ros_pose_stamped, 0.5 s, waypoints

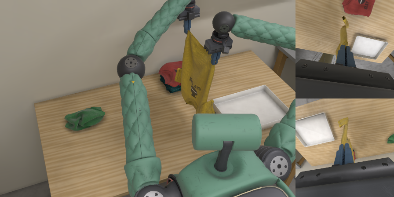R 550 -250 497, 9 0 -100, 0 100 0, 3. L 831 -250 496, -9 0 -100, 0 -100 0, 3. Base. Camera -457 446 1389, 68 -25 -68, -36 -93 -1
right_pose: {position: {x: 0.5504, y: -0.2503, z: 0.4972}, orientation: {x: -0.001, y: 0.999, z: 0.001, w: 0.045}}
right_gripper: {position: 0.0027}
left_pose: {position: {x: 0.8308, y: -0.2501, z: 0.4963}, orientation: {x: 0.999, y: -0.001, z: -0.044, w: 0.001}}
left_gripper: {position: 0.0027}
base: {forward: 0.0000, left: 0.0000, turn_left: 0.000}

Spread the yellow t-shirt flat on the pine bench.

right_pose: {position: {x: 0.5504, y: -0.2503, z: 0.4973}, orientation: {x: -0.001, y: 0.999, z: 0.001, w: 0.045}}
right_gripper: {position: 0.0003}
left_pose: {position: {x: 0.8309, y: -0.2497, z: 0.4969}, orientation: {x: 0.999, y: 0.003, z: -0.044, w: 0.001}}
left_gripper: {position: 0.0003}
base: {forward: 0.0000, left: -0.0002, turn_left: 0.000}
